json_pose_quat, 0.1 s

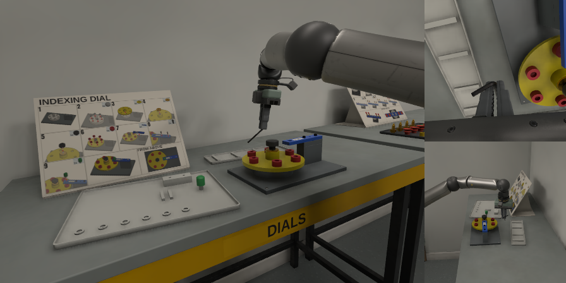R 80 -637 126, 15 -3 -99, 22 97 1, 4. Camera 587 10 260, -42 -88 -22, -89 44 -6
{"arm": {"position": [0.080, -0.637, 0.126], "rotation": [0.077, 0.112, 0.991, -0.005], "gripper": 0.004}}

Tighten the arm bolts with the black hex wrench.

{"arm": {"position": [0.099, -0.661, 0.105], "rotation": [0.166, 0.095, 0.981, -0.015], "gripper": 0.000}}
